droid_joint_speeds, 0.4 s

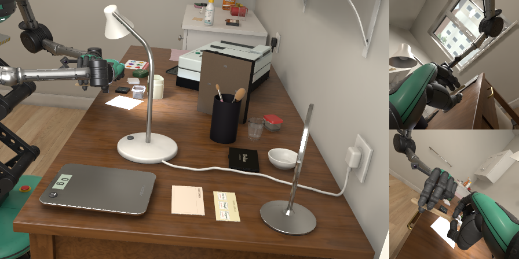R joints 37 44 -37 90 121 -66 -83, 470 -93 81, 1 58 -82, -1 82 58, 0, tips 17 35 106, 19 55 108, 6 44 65, -10 42 57, -22 41 52. L joints 14 20 -34 101 110 -47 -93, 395 -97 80, 17 -81 -56, 0 57 -82, 12, tips 15 -33 125, 23 -60 126, 6 -60 125, -10 -40 66, -21 -39 59. Torso joints 220. Base. Camera 737 -1382 529, 1 91 -41, 100 3 9

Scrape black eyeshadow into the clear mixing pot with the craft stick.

[0.00, 0.00, 0.00, 0.00, 0.00, 0.00, 0.00, 1.00, 0.000, 0.000, 0.000, 0.000, 0.000, 0.000, 0.000, 0.000, 0.000, 0.000, 0.000, 0.000, 0.000, 0.000, 0.000, 0.00, 0.01, 0.00, 0.01, 0.00, 0.00, 0.01, 0.99, 0.000, -0.016, 0.001, 0.000, 0.018, -0.001, 0.000, 0.014, 0.000, 0.000, 0.000, 0.000, 0.000, 0.000, 0.000, 0.000, 0.000, 0.000, 0.000]
